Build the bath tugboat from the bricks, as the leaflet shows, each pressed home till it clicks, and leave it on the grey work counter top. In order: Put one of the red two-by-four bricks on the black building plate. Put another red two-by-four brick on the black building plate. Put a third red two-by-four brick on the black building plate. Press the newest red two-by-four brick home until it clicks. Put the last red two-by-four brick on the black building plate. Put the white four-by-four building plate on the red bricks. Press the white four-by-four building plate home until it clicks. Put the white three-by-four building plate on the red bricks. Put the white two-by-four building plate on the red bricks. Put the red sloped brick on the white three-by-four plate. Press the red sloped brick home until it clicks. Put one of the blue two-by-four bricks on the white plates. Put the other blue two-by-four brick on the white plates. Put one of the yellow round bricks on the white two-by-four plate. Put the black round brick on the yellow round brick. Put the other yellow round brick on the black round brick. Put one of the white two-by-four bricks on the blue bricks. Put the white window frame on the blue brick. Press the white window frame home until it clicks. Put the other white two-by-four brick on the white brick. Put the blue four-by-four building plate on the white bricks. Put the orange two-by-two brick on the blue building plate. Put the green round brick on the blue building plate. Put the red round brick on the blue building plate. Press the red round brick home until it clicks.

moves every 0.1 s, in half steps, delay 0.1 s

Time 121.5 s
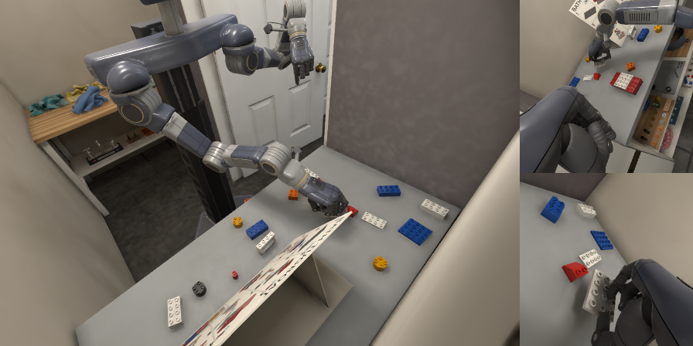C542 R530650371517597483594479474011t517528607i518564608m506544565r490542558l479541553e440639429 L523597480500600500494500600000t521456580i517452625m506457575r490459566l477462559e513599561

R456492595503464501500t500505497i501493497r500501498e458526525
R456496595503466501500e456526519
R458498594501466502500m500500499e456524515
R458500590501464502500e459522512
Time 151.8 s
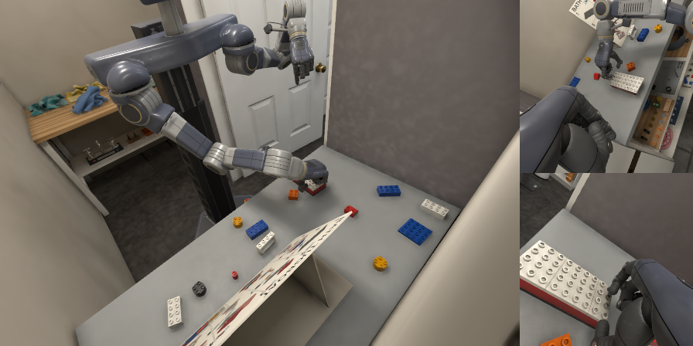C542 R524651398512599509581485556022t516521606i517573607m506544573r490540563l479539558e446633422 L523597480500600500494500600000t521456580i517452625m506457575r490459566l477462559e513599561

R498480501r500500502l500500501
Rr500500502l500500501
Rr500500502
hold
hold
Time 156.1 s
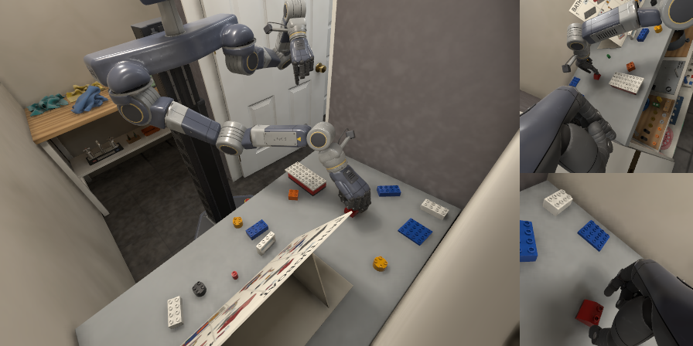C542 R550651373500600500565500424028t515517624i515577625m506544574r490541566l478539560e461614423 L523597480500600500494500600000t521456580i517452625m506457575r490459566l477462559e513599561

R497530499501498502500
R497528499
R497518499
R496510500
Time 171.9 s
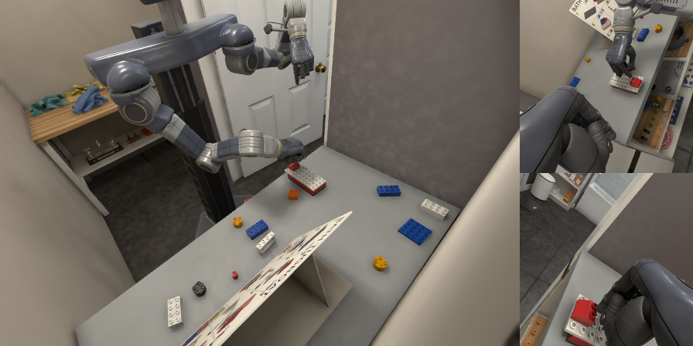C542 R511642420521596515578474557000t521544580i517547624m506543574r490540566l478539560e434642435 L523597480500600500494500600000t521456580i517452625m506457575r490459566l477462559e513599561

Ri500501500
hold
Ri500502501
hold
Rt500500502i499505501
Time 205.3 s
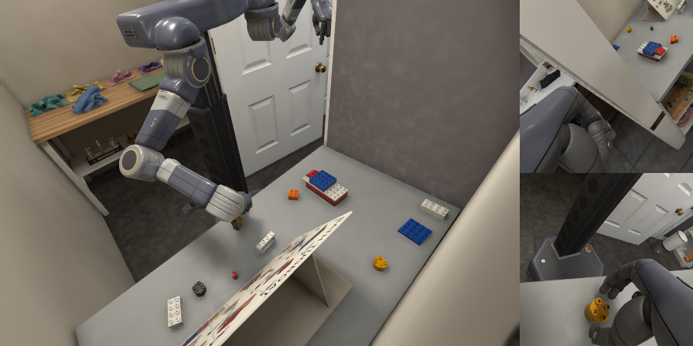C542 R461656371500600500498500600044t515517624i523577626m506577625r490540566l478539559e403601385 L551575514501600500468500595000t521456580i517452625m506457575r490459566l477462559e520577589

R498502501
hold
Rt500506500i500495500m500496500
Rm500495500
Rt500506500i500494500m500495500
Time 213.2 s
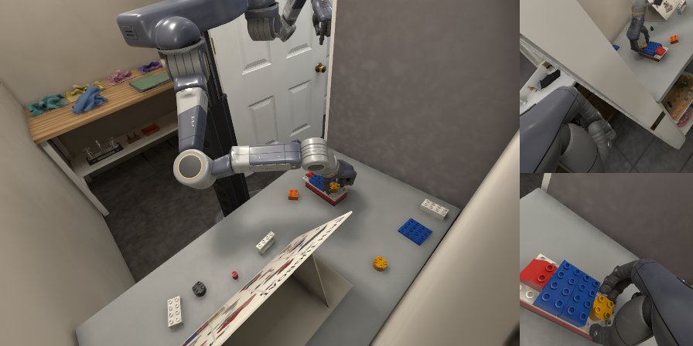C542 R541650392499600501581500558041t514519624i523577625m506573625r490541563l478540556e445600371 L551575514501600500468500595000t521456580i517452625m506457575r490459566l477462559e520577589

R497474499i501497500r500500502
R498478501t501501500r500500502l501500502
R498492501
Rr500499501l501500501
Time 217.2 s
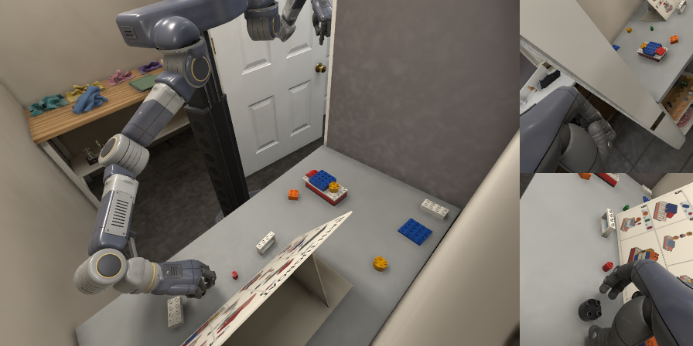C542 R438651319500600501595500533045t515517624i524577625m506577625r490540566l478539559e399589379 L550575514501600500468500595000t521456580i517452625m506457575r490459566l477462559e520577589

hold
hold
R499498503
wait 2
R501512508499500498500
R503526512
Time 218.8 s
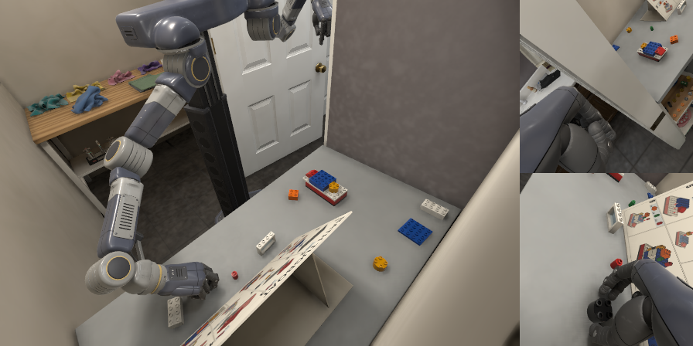C542 R439657320500600500595500533038t515521624i524574625m506574625r490540566l478539559e399592380 L550575514501600500468500595000t521456580i517452625m506457575r490459566l477462559e520577589

R499498503t500504500i500495500m500495500
Rt500504500i500495500m500495500
Rt500504500i500495500m500495500
Rt500499500i499500500m500495500
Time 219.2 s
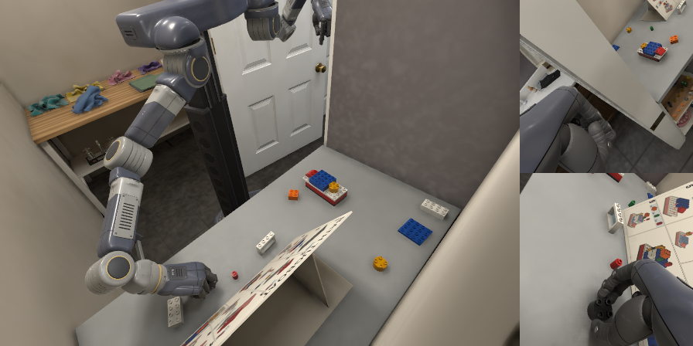C542 R439657320500600500595500533028t515525625i524568625m506568625r490540566l478539559e399592380 L550575514501600500468500595000t521456580i517452625m506457575r490459566l477462559e520577589

Rt500508498i499497499m500497499r500500499
Rt502524492i498490497m500491496r500500497l501501498
Rt504536485i498483494m500486493
Rt503528490i498486496m500488495r500500497l501501497
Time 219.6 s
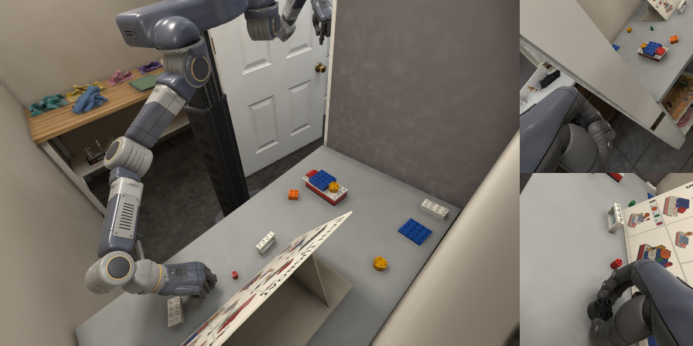C542 R439657320500600500595500533024t515527624i523567625m506566625r490540564l479539558e399592380 L550575514501600500468500595000t521456580i517452625m506457575r490459566l477462559e520577589

Rt503528490i498485495m500487494r500500497
Ri498484495m499486494r500500497l501500498
Rt503529489r500500497l500500498
Rt503530488r500500497l500500498
Rt503531488i497483495m500486494l500500498
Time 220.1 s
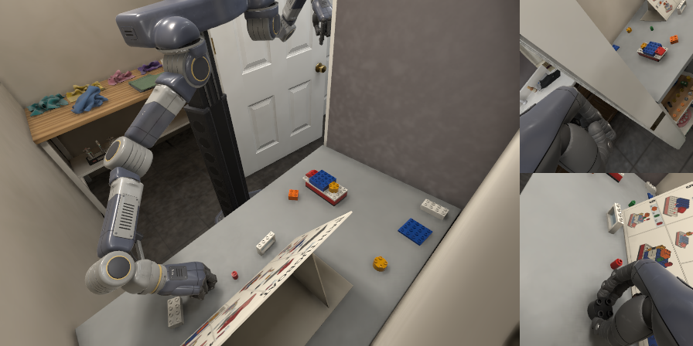C542 R439657320500600500595500533023t515528624i524567625m505566625r490540561l479540555e399592380 L550575514501600500468500595000t521456580i517452625m506457575r490459566l477462559e520577589

R501494502t503532488m500485494r500501497l500501498
R504478505t503532487i497482494m500485493l500501498
R510460509t504533486m500484493
R534454527500504500500i498481493r500501499l500501499e475496518
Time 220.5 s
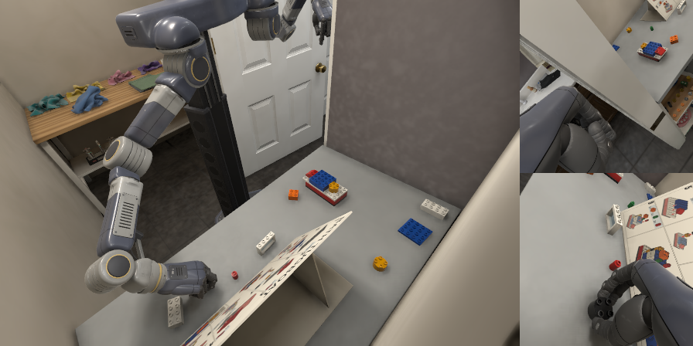C542 R439655321500600500595500533023t515528624i523567625m505566625r490541557l478541552e399592381 L550575514501600500468500595000t521456580i517452625m506457575r490459566l477462559e520577589

R560456548500506500500t504534486l500501499e474506527
R577466558499506498500t504535485i498480493m500483492r500502499e483516528
R582474560499506498500e492518523
R584478561502504499500t504537483i497480493m500482492e498518516
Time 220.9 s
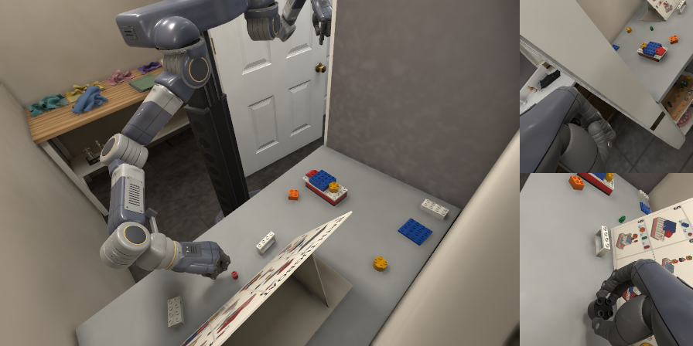C542 R453646331500600499596500529023t515528624i524566625m505566625r490542556l478542551e394594387 L550575514501600500468500595000t521456580i517452625m506457575r490459566l477462559e520576589

R585482563502504499500e504518509
R585486563500504500500e509516505
R582486562499504498500e513514501
R582488562501504497500e517514495
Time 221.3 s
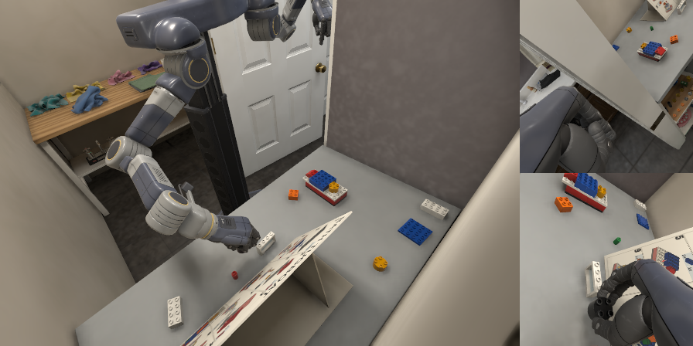C542 R470642342499600500597501526023t515528624i524566625m506566625r490543556l478542551e395596388 L550575514501600500468500595000t521456580i517452625m506457575r490459566l477462559e520576589

R583490564502504499500e523514489
R585490563500504500500e530512484
R585492563499504498500e535510480
R584492561499504498500e541508478
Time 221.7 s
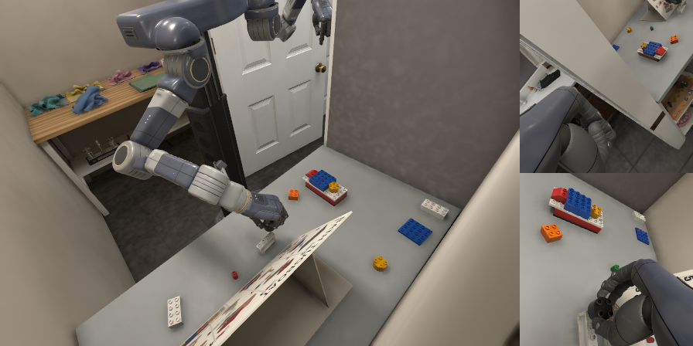C542 R489640356500600500597500523023t515528624i524566625m506566625r490543556l478542551e400599386 L551575514501600500468500595000t521456580i517452625m506457575r490459566l477462559e520576589

R582492562e547508473
R583494564500504500500e555508472
R585496563e562508471
R585496563501504497500e567506474
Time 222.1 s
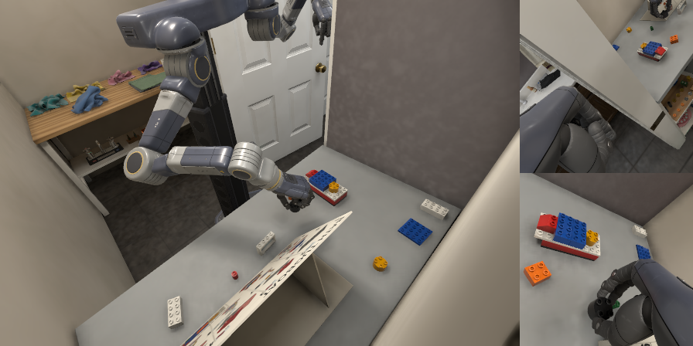C542 R509639370499600500598501521023t515528624i524566625m506566625r490543556l478542551e410601379 L551575514501600500468500595000t521456580i517452625m506457575r490459566l477462559e520577589

R582498562501506497500
R582498562499506498500
R582502560499506498500
R572506553499506498500
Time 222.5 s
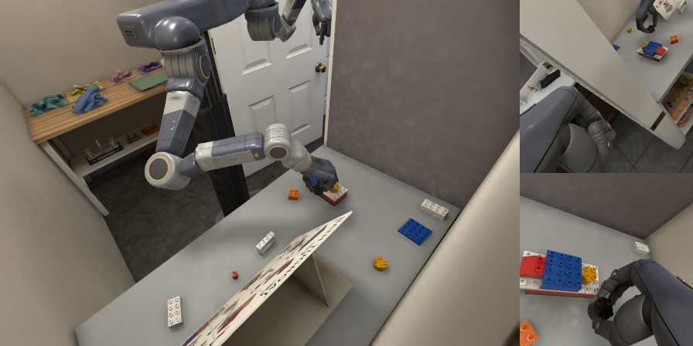C542 R528638383500600500599500517023t515528624i524566625m506566625r490543556l478542551e427602374 L551575514501600500468500595000t521456580i517452625m506457575r490459566l477462559e520577589

R555508543500506500500
R528504523
R507502506
Re497496497
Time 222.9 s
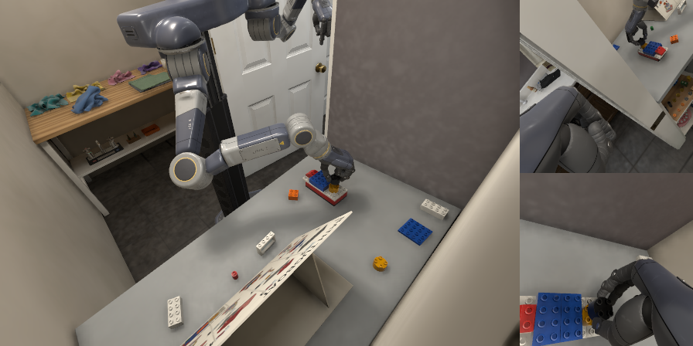C542 R541640392499600500599501513023t515528624i524566625m506566625r490543556l478542551e440603373 L551575514500600500468500595000t521456580i517452625m506457575r490459566l477462559e520577589

hold
hold
R498498501t505537483i497479492
hold
R496502500502500499500
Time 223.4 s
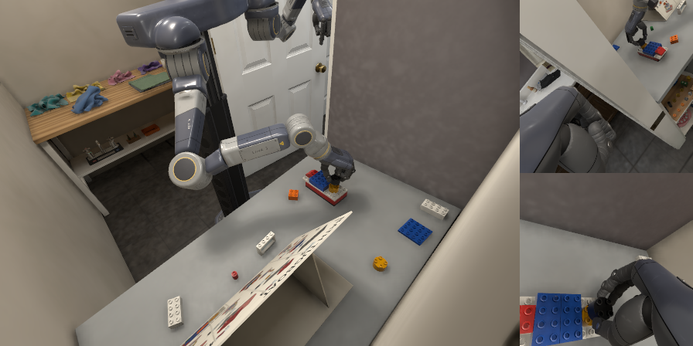C542 R541640392500600500599500513023t515528624i524566625m506566625r490543556l478542551e440603373 L551575514501600500468500595000t521456580i517452625m506457575r490459566l477462559e519577589

R493512498506500498500
R492516497
R495514498
hold
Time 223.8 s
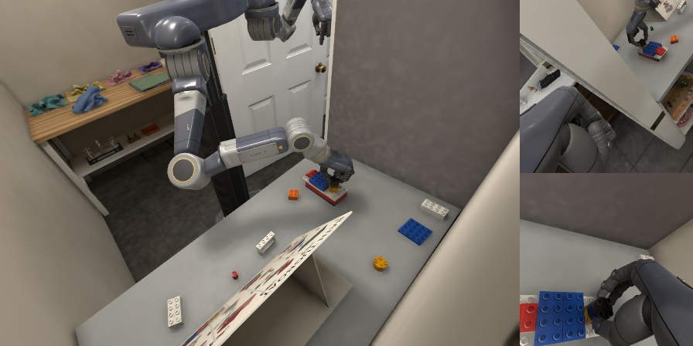C542 R540642392501600502599499513023t515528624i525566625m506566625r490543556l478542551e438604374 L551575514500600500468500595000t521456580i517452625m506457575r490459566l477462559e519577589

R498502501
hold
hold
hold
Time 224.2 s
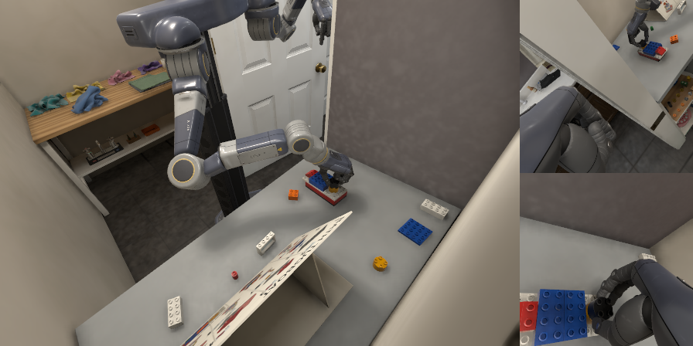C542 R540643392501600502599499513023t515528624i525566625m506566625r490543556l478542551e438605375 L551575514500600500468500595000t521456580i517452625m506457575r490459566l477462559e520577589

hold
hold
R497498499
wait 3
R498498501
R496496501
R496496501502500499500
hold
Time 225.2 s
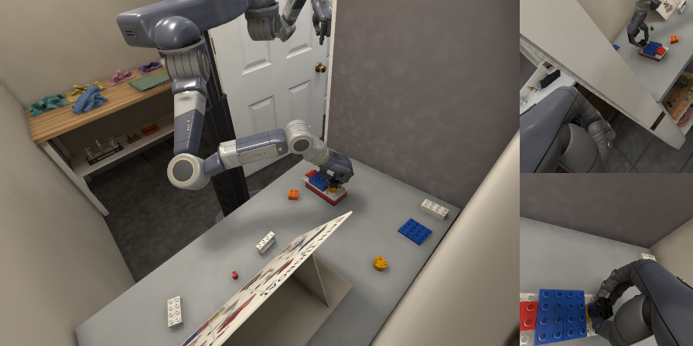C542 R540643392501600503599499513023t515528624i525566625m506566625r490543556l478542551e438605374 L551575514500600500468500595000t521456580i517452625m506457575r490459566l477462559e519577589

R498504501
R498510501
R498514501
R497518499
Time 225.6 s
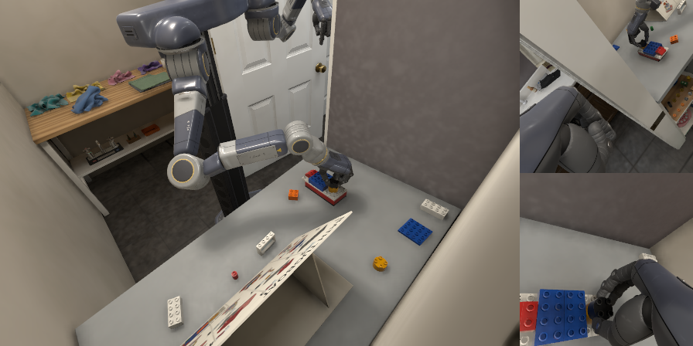C542 R540644392501600503599499513023t515528624i525566625m506566625r490543556l478542551e438605375 L551575514501600500468500595000t521456580i517452625m506457575r490459566l477462559e520577589

R497524499
R497524499
R497524499i497481494
R497524499
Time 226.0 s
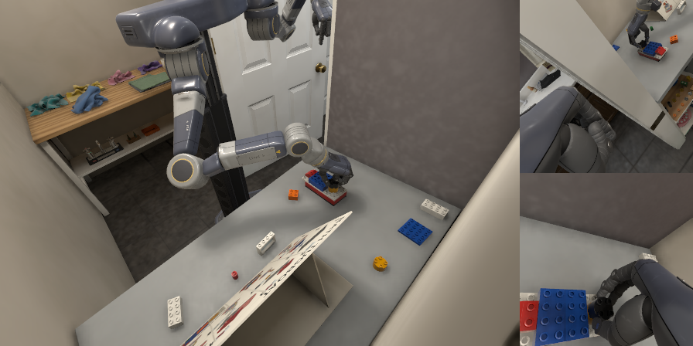C542 R540645392502600503599498513022t515528624i525566625m506565624r490543556l478542551e437606376 L550575514501600500468501595000t521456580i517452625m506457575r490459566l477462559e520577589

hold
hold
R497510499
R497500499t503529489i497485496m500487495
R498500501t501510497i499495498m500495498
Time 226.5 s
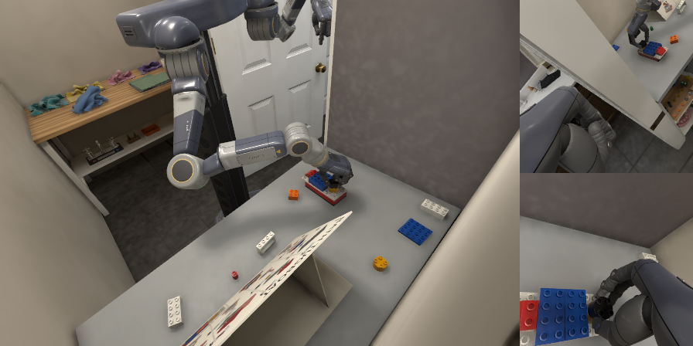C542 R540645392501600503599498513023t515528624i525566625m506566625r490543556l478542551e438606375 L550575514501600500468500595000t521456580i517452625m506457575r490459566l477462559e520577589

R498500501t500499500i500501500m500501500
Rt500498500i500502500m500502500
Rt500497500i500503500m500503500
Rt500497500i500504500m500503500
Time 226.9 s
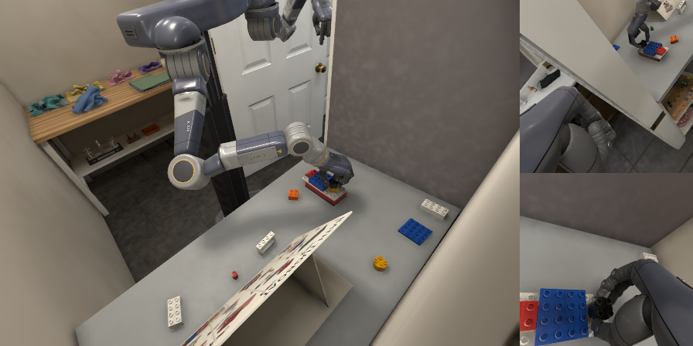C542 R540644392501600503599499513028t515525624i525569625m506568625r490543556l478542551e438606375 L551575514501600500468500595000t521456580i517452625m506457575r490459566l477462559e520577589

Rt500494500i499506500m500507500r500500503l501498504
Ri499504500m500505500r500499504l500499503
Rm500502500r500498507l501498505
Rr500499504l500499503
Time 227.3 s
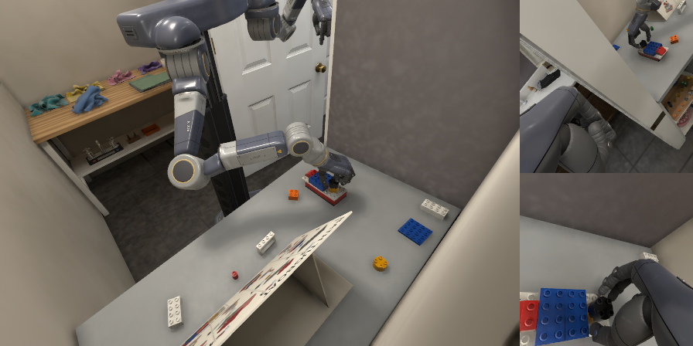C542 R540645392501600503599499513039t515520624i524574625m506574625r490542559l478541554e438606375 L551575514501600500468500595000t521456580i517452625m506457575r490459566l477462559e520577589

R497496499r499501503l500500503
R497484499r500500502l500500502
R498474501r500500502
R499480503l500500501
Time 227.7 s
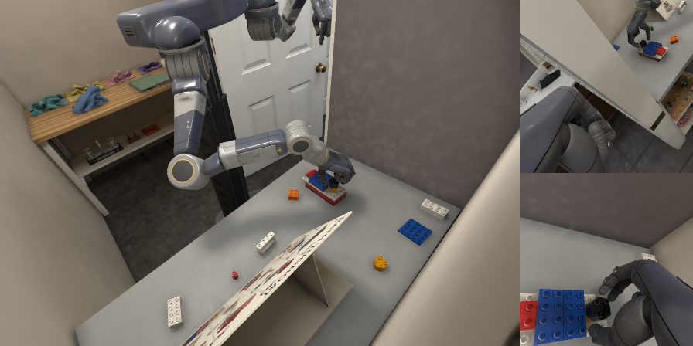C542 R540642392501600503599499513039t515519624i524574625m506573625r490541564l478540558e438605375 L551575514501600500468500595000t521456580i517452625m506457575r490459566l477462559e520577589

R498492501r500499501l501500501e505490490
Rr500499501e502492493
Rr500499501
R497498497500502500500l500499501
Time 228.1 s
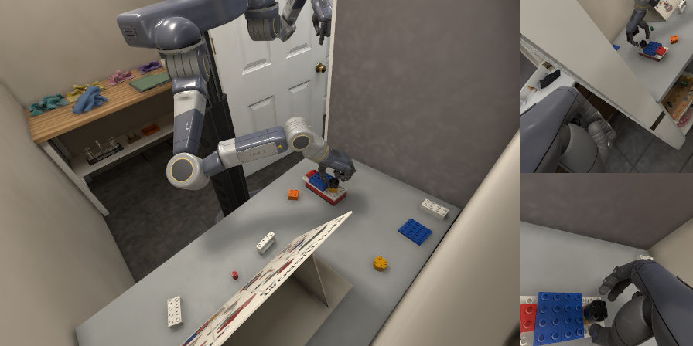C542 R540641392501600503599499513039t515519624i524574625m506573625r490540565l479540559e438604373 L551575514500600500468500595000t521456580i517452625m506457575r490459566l477462559e520577589

R499492487500512500500
R505484474500524500500
R509486462500532500500
R513492450498536501500t500497500i499503500m501504500
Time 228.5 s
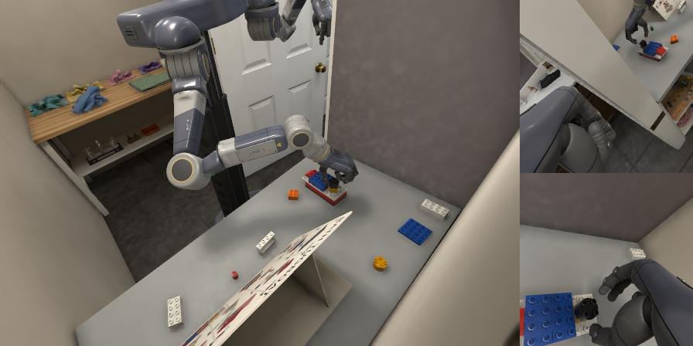C542 R541639388501600503600499501039t515519624i524574625m506573625r490540566l479539560e439604373 L551575514501600500468500595000t521456580i517452625m506457575r490459566l477462559e520577589

R514498438498536501500
R517502429498536501500
R519504424500536500500
R522506418500536500500e524488490
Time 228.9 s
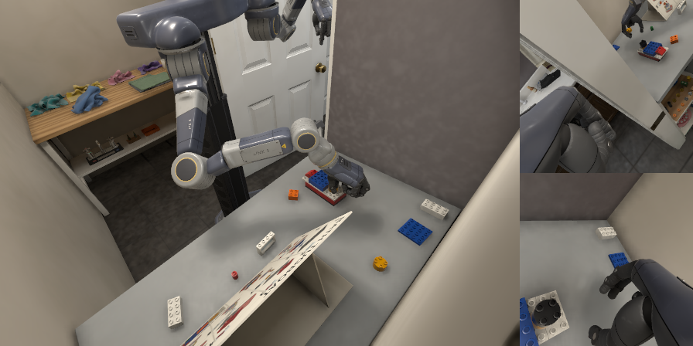C542 R545639371501600502595500469045t515517624i523577625m507577625r490540566l479539560e443603373 L551575514501600500468500595000t521456580i517452625m506457575r490459566l477462559e520577589

R522510414497536499500e528484489
R521512412497536499500
R522514414498536501500
R521516417498536501500
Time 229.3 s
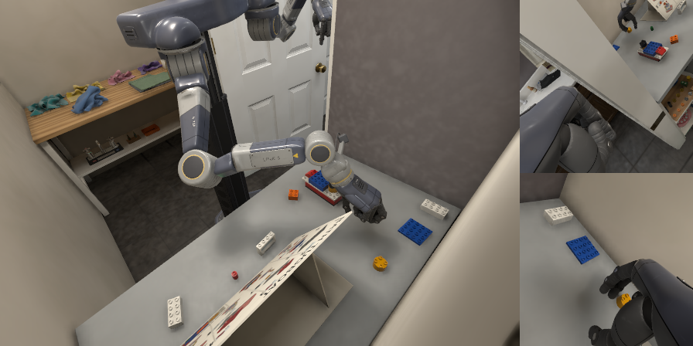C542 R550642352500600502583501444045t515517624i523577625m507577625r490540566l479539560e450600371 L551575514501600500468500595000t521456580i517452625m506457575r490459566l477462559e520577589

R520518421497536499500
R519520428497536499500
R516520438498536501500
R513520445498536501500
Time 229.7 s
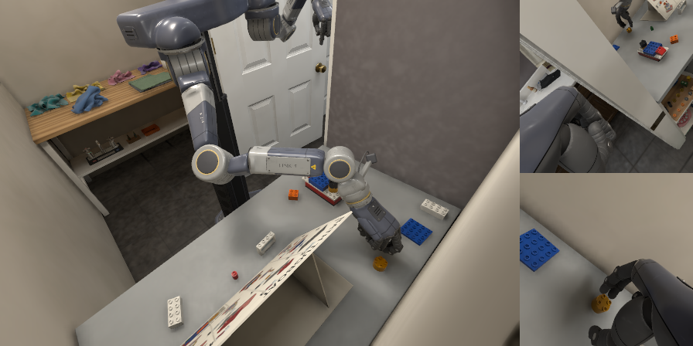C542 R554646337500600501567500426045t515517624i523577625m507577625r490540566l479539560e457598371 L551575514501600500468500595000t521456580i517452625m506457575r490459566l477462559e520577589

R511522457498534501500e545482506
R507524469498530501500
R502514484499518498500
R499504496
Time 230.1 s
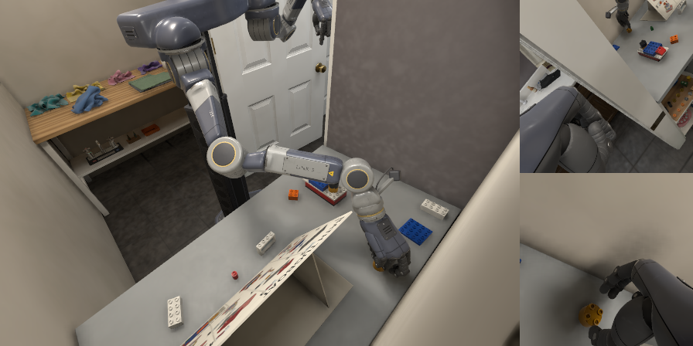C542 R557651328500600500547501412045t515517624i523577625m507577625r490540566l479539560e467595373 L551575514501600500468500595000t521456580i517452625m506457575r490459566l477462559e519577589

R496500501500500500500
hold
R498500501
R496512506
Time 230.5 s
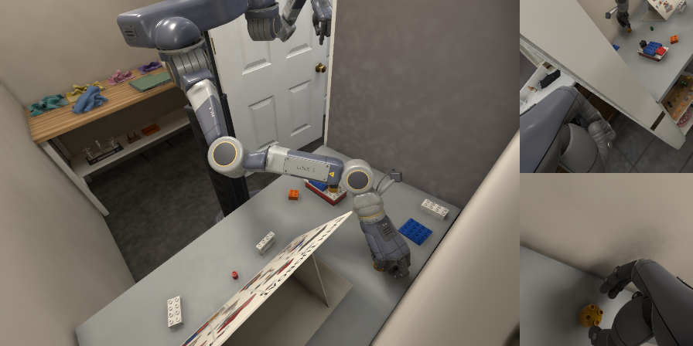C542 R557651328500600500547500412045t515517624i523577625m507577625r490540566l479539560e468595373 L551575514501600500468500595000t521456580i517452625m506457575r490459566l477462559e519577589

R494524511498502501500
R495526509
R495522504
hold
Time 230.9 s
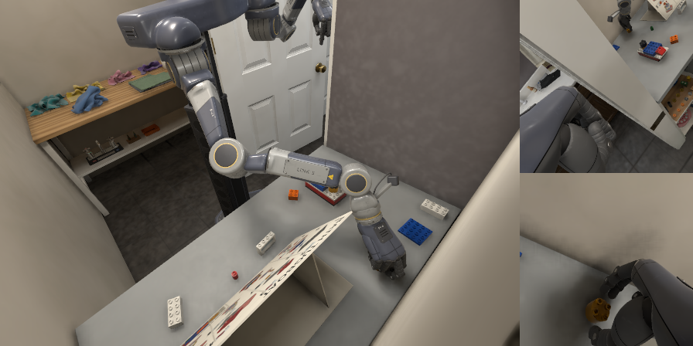C542 R556656329500600500546500411045t515517624i523577625m507577625r490540566l479539560e468597374 L551575514500600500468500595000t521456580i517452625m506457575r490459566l477462559e519577589

R498502501
Rt500504500i500496500m500497500
Rt500505500i500495500m500496500
Ri500495500m500496500
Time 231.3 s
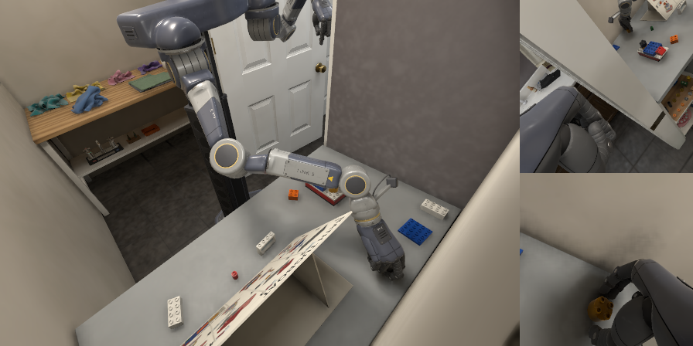C542 R556657329500600500546500411042t515518624i523575625m507576625r490540566l479539560e468597375 L551575514501600500468500595000t521456580i517452625m506457575r490459566l477462559e519577589

Rt500503500i500495500m500496500
Rt500503500i500495500m500496500
Ri500495500m500496500
Rt500503500i500495500m500496500
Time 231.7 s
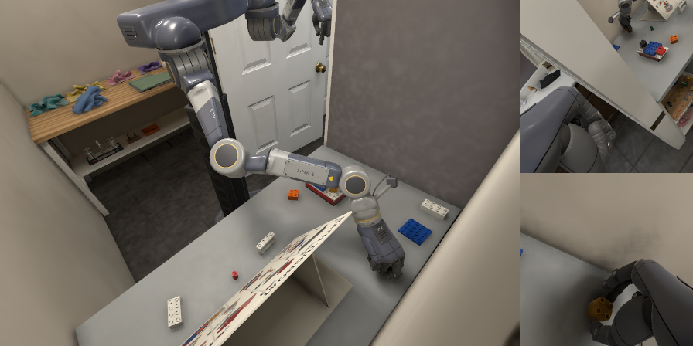C542 R556657329500600500546500411032t515523624i523568625m507571625r490540566l479539560e468597375 L551575514501600500468500595000t521456580i517452625m506457575r490459566l477462559e519577589

Rt500503500i500495500m500496500
Rt500498501i501500500m500496501
Rt500498500m500496500
Ri500501500m500495500
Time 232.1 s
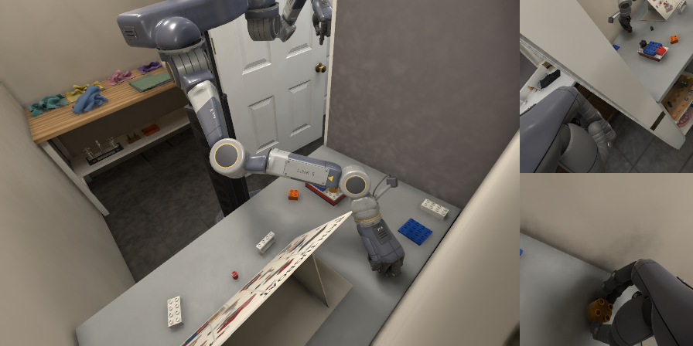C542 R556657329500600500546500411029t515522625i524566626m507566626r490540566l479539560e468597375 L551575514501600500468500595000t521456580i517452625m506457575r490459566l477462559e519577589

Rt500503500i499498500m500499500
Rt501518497i499492498m499494498r500500499l500501499
Rt502527493i498487496m499491495r500500497l501500497
Rt502522494i499490497l501501497
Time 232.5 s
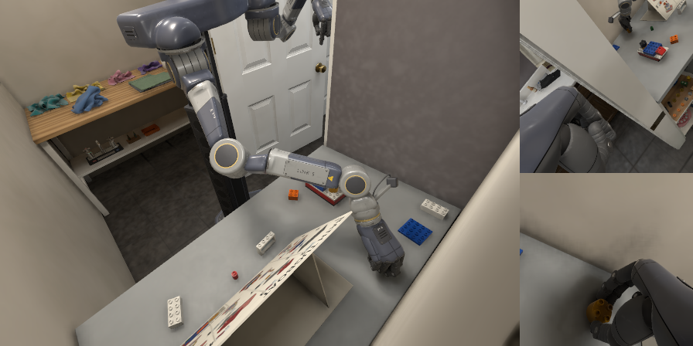C542 R556657329500600500546500411025t515525624i524564625m506564625r490540565l479539558e468597375 L551575514501600500468500595000t521456580i517452625m506457575r490459566l477462559e519577589

Rt502524492i498488496m500488495r500500497
Rt503527490i498486495m500487494r500500497l501500497
Rt503528490m499486494l500500498
Rt503529490i498485495r500500497l500500498
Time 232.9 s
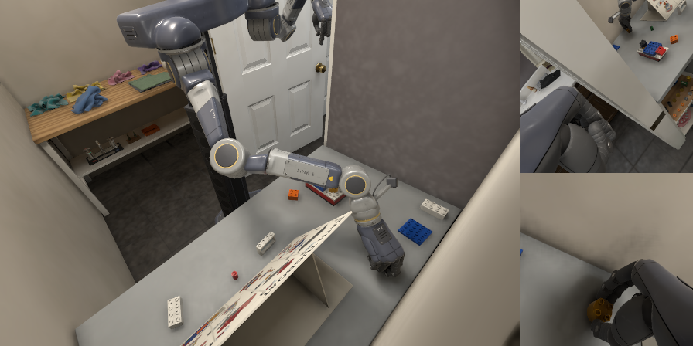C542 R556657329500600500546500411024t515525624i524564625m507564625r490540561l479539555e468597375 L551575514501600500468500595000t521456580i517452625m506457575r490459566l477462559e519577589

R498494501m499485494r500500497l500500498
R497476503t503530489l500501498
R495454509500498500500t503531488i497484494m500485493r500501498l500501498
R488438535500494500500t503532488e475494486
